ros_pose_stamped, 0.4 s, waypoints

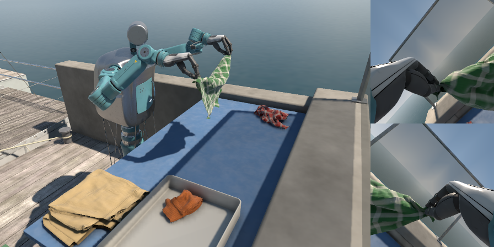R 646 -404 441, 68 -6 -73, 73 2 68, 0, tips 15 38 124, 22 51 126, 3 48 124. L 672 28 442, 68 -6 -73, -71 19 -68, 0, tips 15 -37 124, 21 -49 125, 7 -49 125. Base. Camera 999 -1365 752, -35 82 -46, 93 38 -3
right_pose: {position: {x: 0.6465, y: -0.4037, z: 0.4413}, orientation: {x: 0.660, y: 0.655, z: 0.237, w: 0.281}}
right_gripper: {position: 0.0000}
right_thumb: {thumb_x: 0.0149, thumb_y: 0.0380, thumb_z: 0.1243}
right_index: {index_x: 0.0217, index_y: 0.0506, index_z: 0.1258}
right_middle: {middle_x: 0.0027, middle_y: 0.0476, middle_z: 0.1244}
left_pose: {position: {x: 0.6721, y: 0.0281, z: 0.4422}, orientation: {x: -0.582, y: 0.726, z: -0.254, w: 0.264}}
left_gripper: {position: 0.0000}
left_thumb: {thumb_x: 0.0154, thumb_y: -0.0370, thumb_z: 0.1245}
left_index: {index_x: 0.0213, index_y: -0.0492, index_z: 0.1253}
left_middle: {middle_x: 0.0065, middle_y: -0.0485, middle_z: 0.1247}
base: {forward: 0.0000, left: 0.0000, turn_left: 0.000}

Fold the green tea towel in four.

right_pose: {position: {x: 0.6876, y: -0.3955, z: 0.4255}, orientation: {x: 0.653, y: 0.663, z: 0.239, w: 0.278}}
right_thumb: {thumb_x: 0.0202, thumb_y: 0.0744, thumb_z: 0.1055}
right_index: {index_x: 0.0178, index_y: 0.0240, index_z: 0.1116}
right_middle: {middle_x: 0.0053, middle_y: 0.0376, middle_z: 0.1184}
left_pose: {position: {x: 0.7002, y: 0.0442, z: 0.4254}, orientation: {x: -0.598, y: 0.715, z: -0.249, w: 0.264}}
left_thumb: {thumb_x: 0.0199, thumb_y: -0.0744, thumb_z: 0.1055}
left_index: {index_x: 0.0181, index_y: -0.0242, index_z: 0.1113}
left_middle: {middle_x: 0.0055, middle_y: -0.0371, middle_z: 0.1179}
base: {forward: 0.0003, left: 0.0001, turn_left: 0.000}
